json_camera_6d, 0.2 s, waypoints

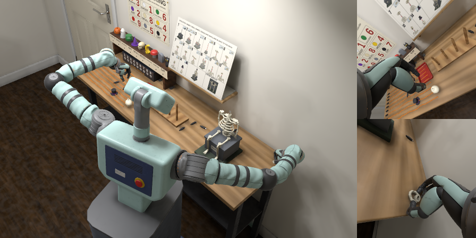R 513 229 1832, -6 73 68, -10 -68 73, 13, tips 14 21 90, 14 56 91, 5 37 57. L -288 -223 1909, -1 73 68, -63 52 -57, 12, tips 12 -22 105, 13 -57 105, 6 -36 63. Base. Camera 1409, 1 -73 -68
{"right": {"position": [0.513, 0.229, 1.832], "rotation": [-0.993, 0.026, -0.117, -0.103, -0.681, 0.725], "gripper": 0.013, "thumb": [0.014, 0.021, 0.090], "index": [0.014, 0.056, 0.091], "middle": [0.005, 0.037, 0.057]}, "left": {"position": [-0.288, -0.223, 1.909], "rotation": [0.775, 0.437, -0.456, -0.632, 0.521, -0.574], "gripper": 0.012, "thumb": [0.012, -0.022, 0.105], "index": [0.013, -0.057, 0.105], "middle": [0.006, -0.036, 0.063]}, "base": [0.000, 0.000, 0.000]}

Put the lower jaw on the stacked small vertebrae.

{"right": {"position": [0.511, 0.226, 1.827], "rotation": [-0.992, 0.022, -0.128, -0.109, -0.681, 0.724], "gripper": 0.010, "thumb": [0.014, 0.023, 0.089], "index": [0.015, 0.052, 0.091], "middle": [0.005, 0.037, 0.054]}, "left": {"position": [-0.288, -0.222, 1.910], "rotation": [0.774, 0.437, -0.458, -0.633, 0.522, -0.572], "gripper": 0.011, "thumb": [0.012, -0.022, 0.105], "index": [0.013, -0.057, 0.106], "middle": [0.005, -0.036, 0.062]}, "base": [0.000, 0.000, -0.001]}
